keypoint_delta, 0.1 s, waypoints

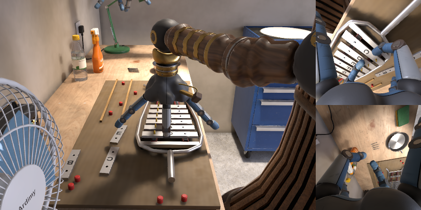R -172 189 1504, 0 100 0, 53 0 -85, 23, tips 0 -21 179, 146 0 158, 0 21 179, -144 0 159. L 29 439 724, 2 100 2, -4 2 -100, 37, tips 0 28 163, 143 0 161, 0 -29 163, -145 0 158. Base. Camera 499, 0 44 90, 100 0 0

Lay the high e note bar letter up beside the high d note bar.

R499500500499501505503501497t500500500i500500500m500500501r498500498 L471490501482500506514500490t500501500i504500496m500501500r500500500
